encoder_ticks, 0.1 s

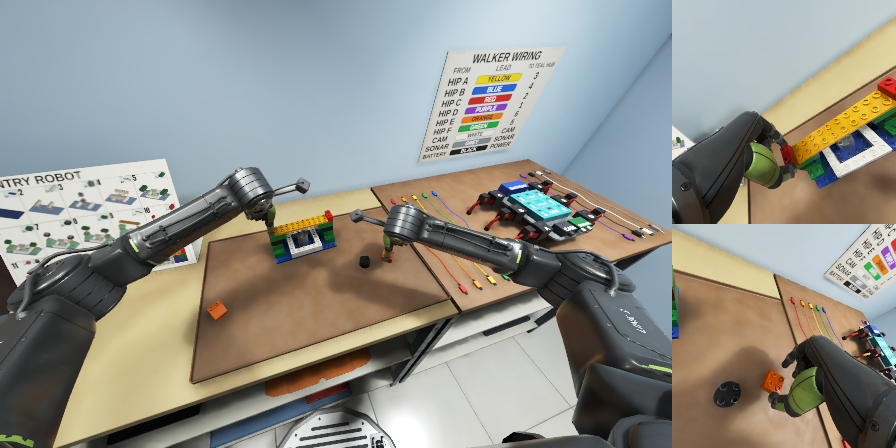R joints 62 45 -72 110 34 -93 88, 511 -215 45, 0 1 -100, 88 -48 -1, 27, tips 15 18 124, 15 76 125, 6 43 74, -10 40 66, -21 39 60. L joints 72 28 -70 95 39 -93 72, 574 120 113, 0 2 -100, -97 -25 0, 15, tips 15 -26 124, 15 -66 125, 7 -45 63, -10 -43 56, -22 -42 51. Torso joints 392. Base. Camera 106 -10 546, 72 -9 -68, -12 -99 0
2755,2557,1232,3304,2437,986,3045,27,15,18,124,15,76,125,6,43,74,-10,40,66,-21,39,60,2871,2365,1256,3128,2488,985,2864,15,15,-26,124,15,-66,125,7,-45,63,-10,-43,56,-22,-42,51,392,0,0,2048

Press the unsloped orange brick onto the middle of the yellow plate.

2750,2556,1230,3303,2432,989,3047,27,15,18,124,15,76,125,7,44,73,-10,40,66,-22,39,59,2871,2363,1256,3127,2488,985,2865,0,17,-50,117,18,-44,117,7,-45,63,-10,-43,56,-21,-41,51,392,0,0,2048
